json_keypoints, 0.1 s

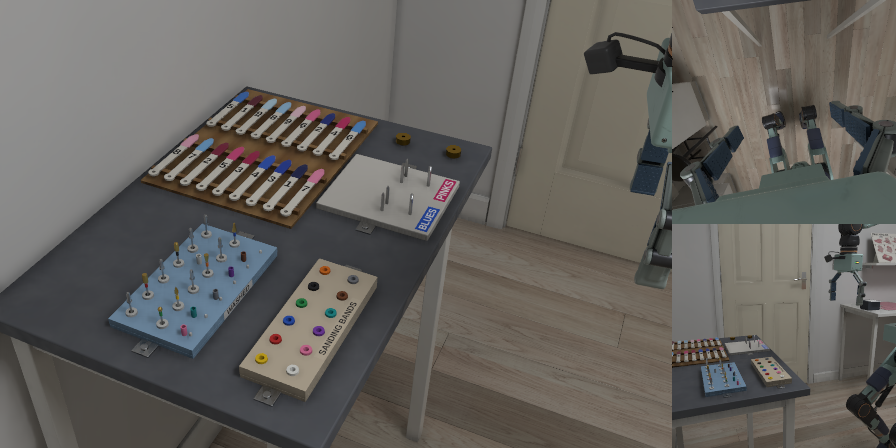R 430 -31 224, 0 0 -100, 0 -100 0, 138. Base. Camera 576 618 686, 19 -77 -61, -96 -26 2
{"arm": {"points": [429.7, -30.7, 344.1, 430.1, 48.3, 224.0, 430.2, -109.7, 224.1]}, "base": [0.0, 0.0, 0.000]}

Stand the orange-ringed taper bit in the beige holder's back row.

{"arm": {"points": [431.4, -30.9, 343.3, 431.4, 48.1, 223.3, 431.4, -109.9, 223.3]}, "base": [36.6, 1.9, 0.000]}
